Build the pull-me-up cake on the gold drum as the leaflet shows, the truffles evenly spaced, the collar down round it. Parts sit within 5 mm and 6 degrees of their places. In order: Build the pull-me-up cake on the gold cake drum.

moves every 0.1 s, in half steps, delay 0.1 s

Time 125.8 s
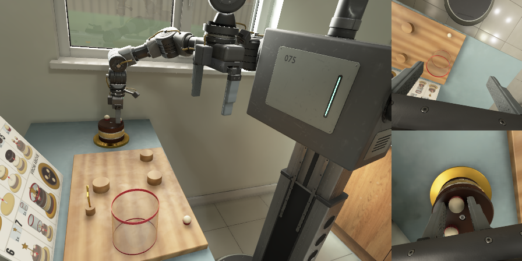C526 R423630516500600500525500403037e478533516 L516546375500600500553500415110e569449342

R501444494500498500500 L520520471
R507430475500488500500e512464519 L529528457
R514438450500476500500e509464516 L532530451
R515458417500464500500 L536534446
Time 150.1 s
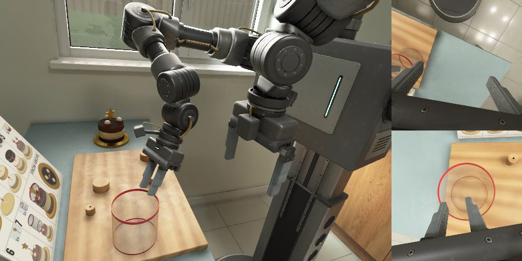C526 R488611369470588462429506570031e467516426 L537568343500600500553500415110e574456313

R534526464503478513500
R514518482503488507500
R505508495
hold
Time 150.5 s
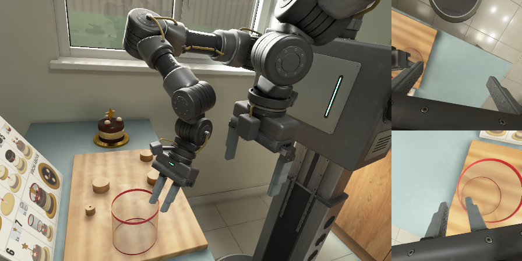C526 R492615364469587461422500562031e471519418 L537568343500600500553500415110e574456313

R500500500
hold
R495510495
R488530487
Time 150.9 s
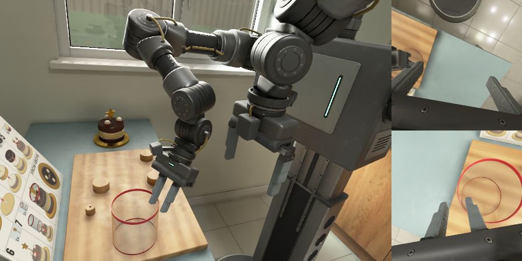C526 R492615363469587461422500562031e471520419 L537568343500600500553500415110e574456312

R483544484
R481548482
R486536487
R493518493
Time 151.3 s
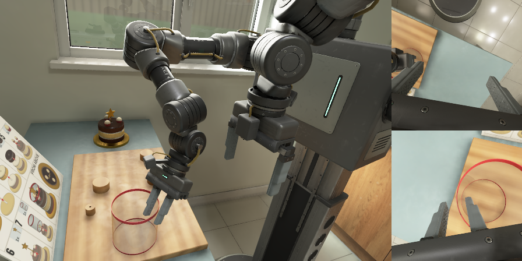C526 R489624360469587461422500562031e470528419 L537568344500600500553500415110e574456312

hold
hold
hold
R500500500500500500470
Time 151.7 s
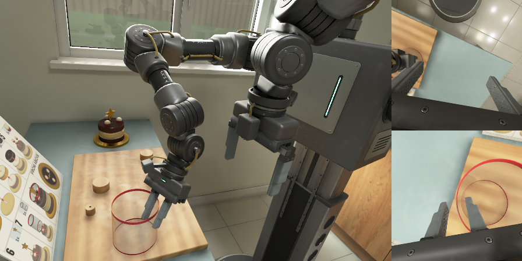C526 R489624360469587461422500562031e470528420 L537568344500600500553500415110e574456312

hold
hold
hold
hold
hold
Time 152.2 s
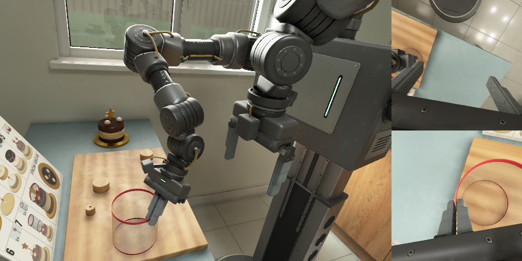C526 R489625360469587461422500562004e470528420 L537568343500600500553500415110e574456312

hold
hold
R502472500
R502440500e502446498
R500412500e504420499
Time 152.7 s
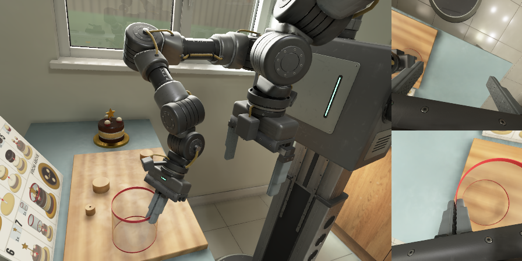C526 R489619360469587461422500562003e470524420 L537568343500600500553500415110e574456312

R500398500e507406504
R500388502e510400510
R495386505500502500500e512400521
R475394521500510500500
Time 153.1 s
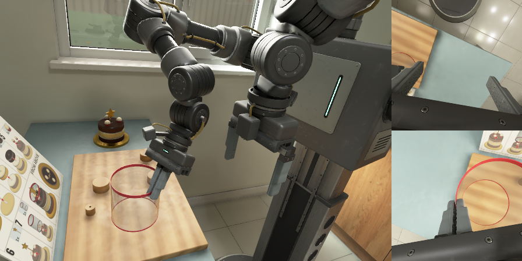C526 R489598360469586461422500563003e471504422 L537568343500600500553500415110e574456312

R455410540500518500500
R433430558500524500500
R419450567500528500500
R408464573500532500500e487472583
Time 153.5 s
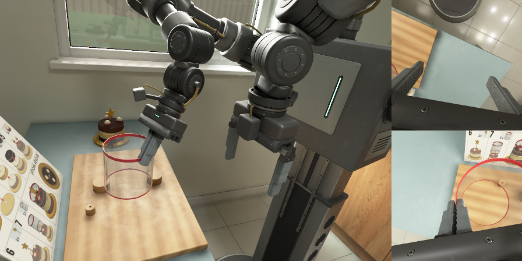C526 R479584369464586465430500572003e471494432 L537568343500600500553500415110e574456312

R408474573500534500500
R409480575502534500500
R411486576502534500500
R411488578500534500500
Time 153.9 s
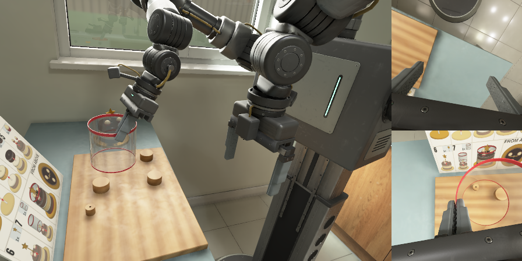C526 R458578386457587476451500587003e468491452 L537568343500600500553500415110e574456312

R410492582500534500500
R413496586502534502500e497506565
R417498587502534502500e500504559
R425498589500536500500e503506558
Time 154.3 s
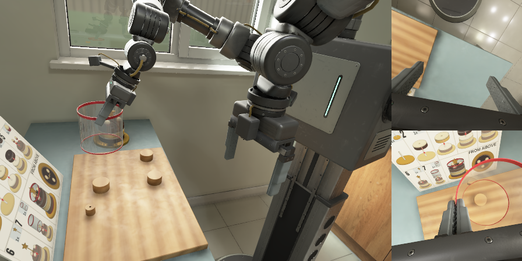C526 R443577401452587485470500596003e467492463 L537568344500600500553500415110e574456312

R428498593500536500500e502510560
R433498597500536500500e504510558
R436498601502534502500e505512556
R442500604502534500500e507512557
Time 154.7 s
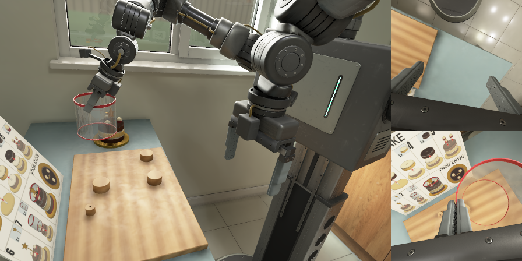C526 R428577419451587497495501600003e467494476 L537568343500600500553500415110e574456312

R447500608500536500500e509512557
R453500611500536500500e511512557
R459500610500534502500e512514553
R462502615502534502500e514514554
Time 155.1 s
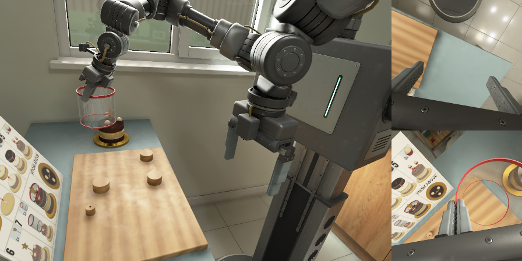C526 R418577441451587509519501598003e469497487 L537568344500600500553500415110e574456312

R466504616502534500500
R470506616502534500500
R472508615500534500500
R474512615500532500500
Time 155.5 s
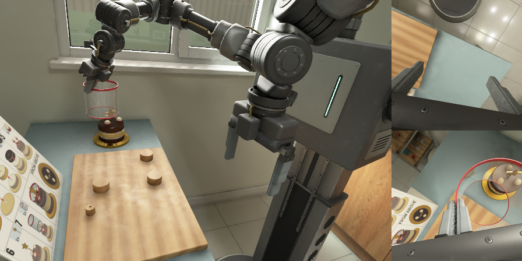C526 R410579468455587522544500590003e473501500 L537568344500600500553500415110e574456312

R475516613500532500500
R477522614502532500500e510518529
R477530612502532500500e508520522
R478542598502528502500e503522515
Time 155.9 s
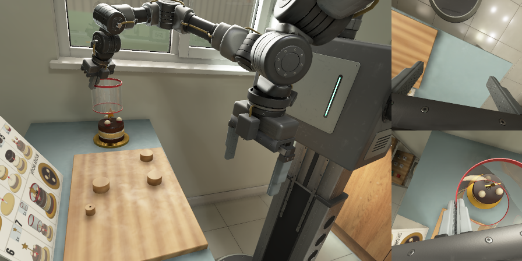C526 R405583491462587531563500578003e475506507 L537568344500600500553500415110e574456312

R480552580502524502500e498536510
R485554552500516500500e495540505
R492550527500508500500
R496530509
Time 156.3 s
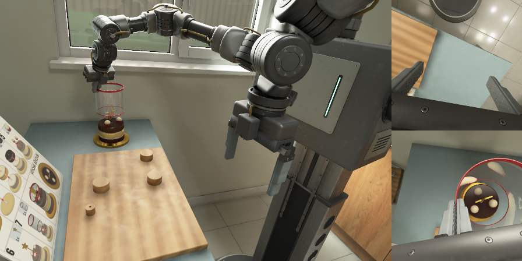C526 R403592502466587536572500569003e474511508 L537568344500600500553500415110e574456312

hold
hold
hold
hold
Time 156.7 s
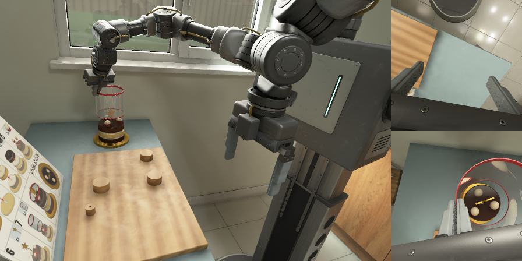C526 R402595503465587536572500569003e474513508 L537568344500600500553500415110e574456312

R500524498e496520499
R501548496e495530497
R502554498e493530494
R498542500e495522495
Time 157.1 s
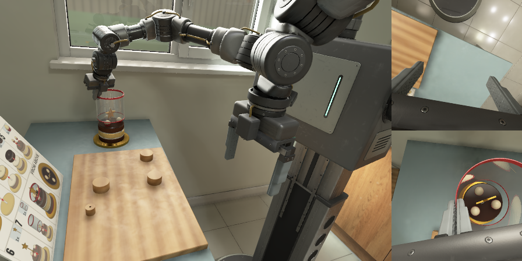C526 R402602503466587536572500569003e473518507 L537568344500600500553500415110e574456312

R500536500e496522497
R500536498e495528497
R502544498
R500556500
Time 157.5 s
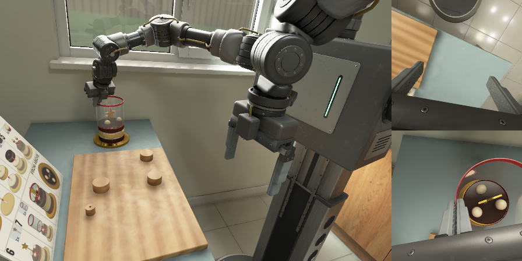C526 R402609502466587536572500569003e472521507 L537568344500600500553500415110e574456312

R500562500
R500564500
R502560500
R502550498
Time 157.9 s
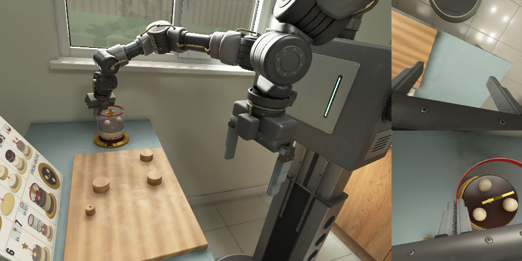C526 R402623503466587536572500569003e470529504 L537568344500600500553500415110e574456312

R500530498
hold
hold
hold
R500500500500500500511
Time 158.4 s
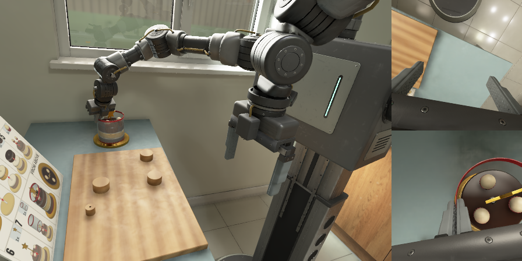C526 R402627503465587536572500569003e470531502 L537568344500600500553500415110e574456312

hold
hold
hold
hold
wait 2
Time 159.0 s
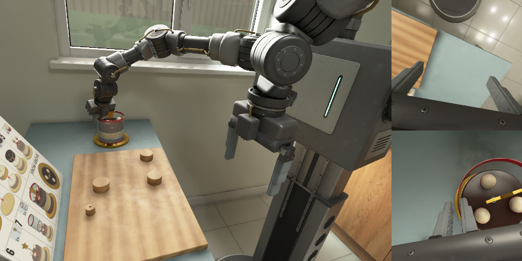C526 R402627503465587536572500569014e470531502 L537568344500600500553500415110e574456312

hold
R500474500
R502448500
R502426498
R506418499
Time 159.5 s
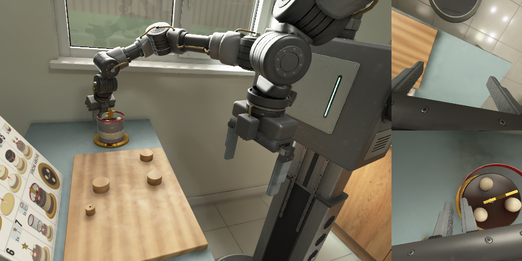C526 R402619503465587536572500569014e471527505 L537568344500600500553500415110e574456312

R522412494
R541414490e521458535
R554422486
R556432487
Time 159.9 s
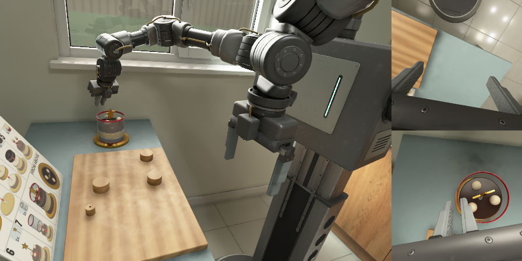C526 R408603501465586536572500569014e474521510 L537568344500600500553500415110e574456312

R547446489
R537460491
R520480494
hold
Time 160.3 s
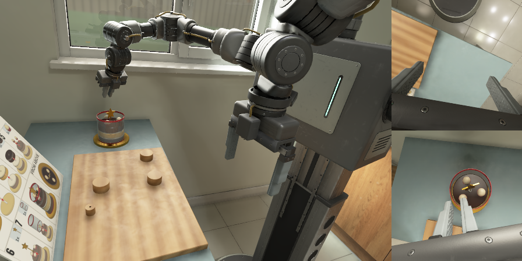C526 R417593499465586536572500569014e479517516 L537568344500600500553500415110e574456312

hold
hold
R502500500
R502500500500500500540
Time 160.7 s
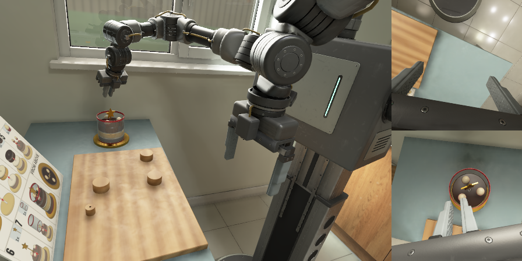C526 R417593499465587536572500569014e479517516 L537568344500600500553500415110e574456312

R502500500500500500540
R500500498500500500540
R500500498500500500540
R500498500500500500540
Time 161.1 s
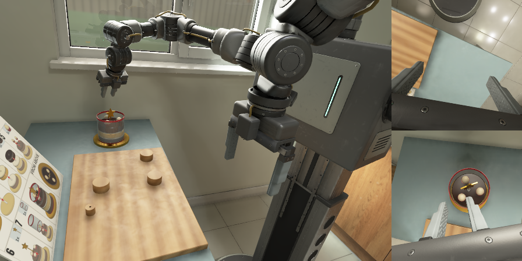C526 R417593499465587536572500569047e479517516 L537568344500600500553500415110e574456312

R500498500500500500533
hold
hold
hold
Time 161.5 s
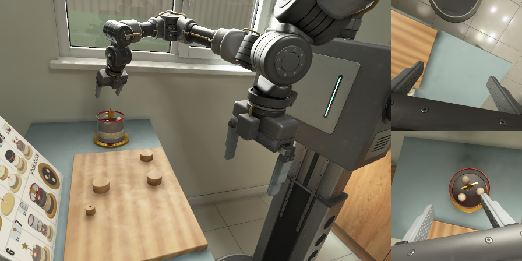C526 R417593499465587536572500569080e479517516 L537568344500600500553500415110e574456312

hold
hold
R502500500
hold
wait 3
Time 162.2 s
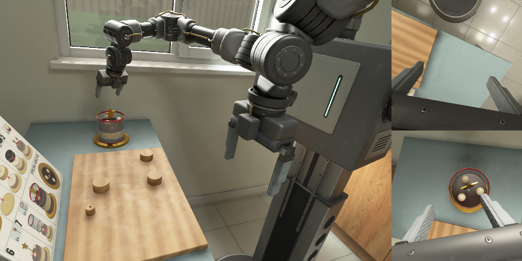C526 R417593499465587536572500569080e479517516 L537568344500600500553500415110e574456312

hold
hold
hold
hold
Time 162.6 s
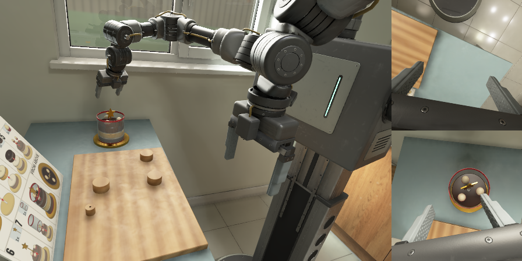C526 R417593499465587536572500569080e479517516 L537568344500600500553500415110e574456312

hold
hold
hold
hold
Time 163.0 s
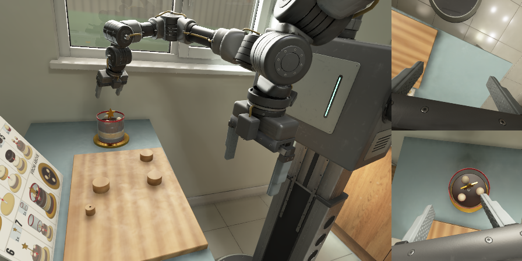C526 R417593499465587536572500569080e479517516 L537568344500600500553500415110e574456312

done
